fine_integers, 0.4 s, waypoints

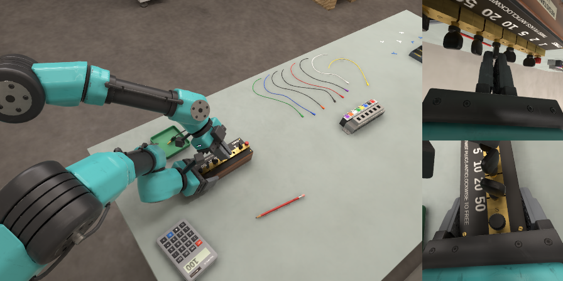R 799 8 26, 89 6 -46, 6 -100 0, 70. L 854 -3 97, 38 -58 -72, 84 55 0, 5. Camera 508 -390 821, 37 49 -79, 84 -54 6
79897,807,2591,-26500,-858,-16215,6993,85396,-252,9664,11513,21385,-4655,481

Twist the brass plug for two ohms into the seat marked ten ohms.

79882,789,2592,-26551,-891,-16145,5988,85248,-321,9460,14845,19657,-6002,0
